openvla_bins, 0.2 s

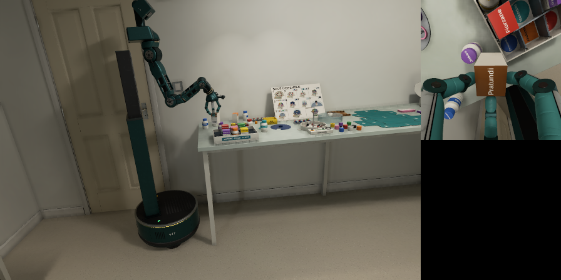R 22 -195 1795, 9 95 31, -84 24 -48, 42, tips 0 -32 153, 28 16 153, -21 12 150. Base. Camera 1396, -9 -95 -31

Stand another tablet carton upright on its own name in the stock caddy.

141 125 121 125 102 119 43 128 129 128 127 128 128 129 127 128 128 128 128
